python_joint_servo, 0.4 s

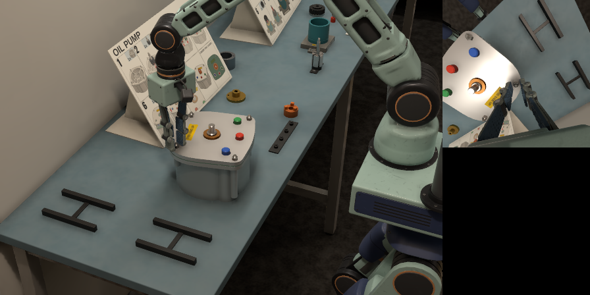R joints -12 33 1 95 -1 52 -144, 541 115 155, 0 0 -100, 38 92 0, 21. Torso joints 387. Base. Camera -125 1283 1101, 34 -73 -59, -91 -42 -1
arm.servo_j([-0.208, 0.584, 0.022, 1.650, -0.020, 0.910, -2.508])
arm.gripper.move(0.021)
torso.move(0.387)
base.move(0.000, 0.000, 0.000)

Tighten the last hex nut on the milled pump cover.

arm.servo_j([-0.124, 0.590, 0.133, 1.646, -0.092, 0.916, -2.879])
arm.gripper.move(0.007)
